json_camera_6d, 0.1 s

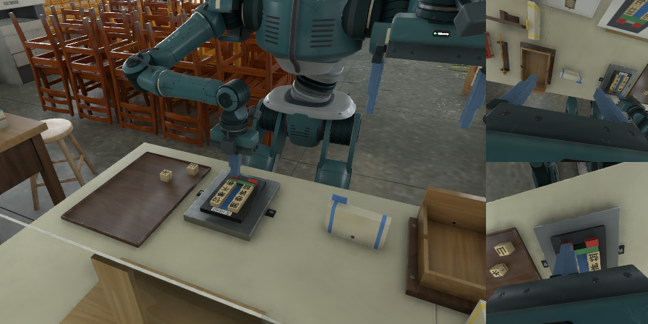R -20 24 848, 1 83 55, 91 22 -35, 0. L 244 -73 458, 2 84 54, -91 -21 36, 110. Base. Camera 538, -2 -84 -54
{"right": {"position": [-0.020, 0.024, 0.848], "rotation": [0.413, -0.504, 0.758, 0.911, 0.221, -0.349], "gripper": 0.000}, "left": {"position": [0.244, -0.073, 0.458], "rotation": [-0.416, 0.501, -0.759, -0.909, -0.213, 0.357], "gripper": 0.110}, "base": [0.000, 0.000, 0.000]}

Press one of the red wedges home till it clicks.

{"right": {"position": [-0.013, 0.020, 0.842], "rotation": [0.412, -0.504, 0.759, 0.911, 0.221, -0.348], "gripper": 0.000}, "left": {"position": [0.244, -0.073, 0.458], "rotation": [-0.416, 0.500, -0.759, -0.909, -0.213, 0.358], "gripper": 0.110}, "base": [0.000, 0.000, 0.000]}
